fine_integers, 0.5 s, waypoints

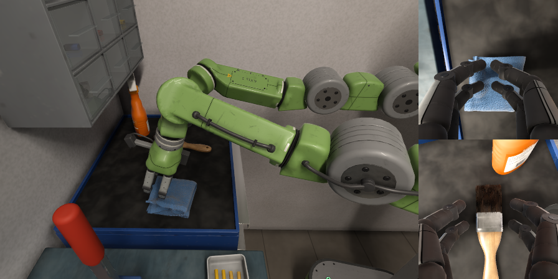R 845 -163 53, 56 -3 -83, -5 -100 1, 64, tips 18 -40 147, 18 39 146, -18 40 147, -18 -40 146. L 774 73 67, 30 3 -95, 9 -100 0, 5, tips 18 10 147, 18 -11 147, -18 -14 146, -18 13 146. Camera 561 414 502, 18 -77 -61, -98 -22 -1
84498,-16270,5266,29856,-677,9106,6355,1837,-4011,14669,1842,3944,14637,-1842,3979,14693,-1842,-3961,14626,77365,7339,6679,-30848,-1345,-4731,505,1833,1009,14677,1842,-1096,14664,-1842,-1358,14631,-1842,1305,14640

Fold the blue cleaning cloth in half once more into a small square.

84491,-16265,5274,29859,-673,9105,6385,1837,-4029,14670,1842,3977,14640,-1842,3968,14701,-1842,-3996,14629,77538,6784,3998,-30903,-1233,-4608,0,1833,357,14680,1842,-459,14667,-1842,-615,14637,-1842,376,14651
